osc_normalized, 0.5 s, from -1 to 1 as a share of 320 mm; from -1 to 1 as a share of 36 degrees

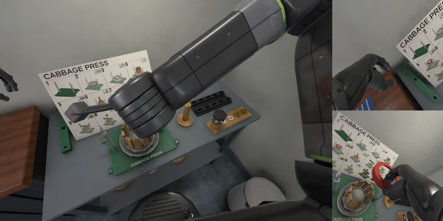R 363 21 264, 23 1 -97, 97 4 23, 16, tips 15 32 124, 23 63 125, 7 62 126, -10 43 56, -22 42 50. L 491 449 257, 0 0 -100, -100 -7 0, 29, tips 15 -25 124, 23 -69 125, 6 -69 125, -10 -40 66, -21 -39 60. Base. Head -9 49. Camera 89 -10 574, 61 -11 -78, -16 -99 1

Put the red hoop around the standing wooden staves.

[-0.092, 0.066, -0.265, -0.005, -0.011, 0.076, 0.98, 0.000, 0.000, 0.000, 0.000, 0.000, 0.000, 0.000, 0.000, 0.000, 0.000, 0.000, 0.000, 0.000, 0.000, 0.000, 0.000, 0.000, 0.000, 0.000, 0.000, 0.000, 0.40, 0.000, 0.000, 0.000, 0.000, 0.000, 0.000, 0.000, 0.000, 0.000, 0.000, 0.000, 0.000, 0.000, 0.000, 0.000, 0.000, 0.000, 0.000, 0.000, 0.000]
